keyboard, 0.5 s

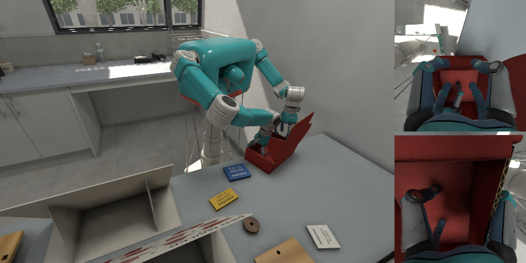R 321 615 706, -3 100 5, 11 -5 99, 86, tips 0 -52 122, 49 0 123, 0 48 123, -53 0 122. L 453 532 759, 5 100 -3, 99 -5 -9, 56, tips 0 35 124, 35 0 123, 0 -34 123, -34 0 123. Base. Camera 630, 0 57 82, 100 0 0

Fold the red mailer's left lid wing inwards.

R> x3 L> d10 r3 w8 k5 q8 j6
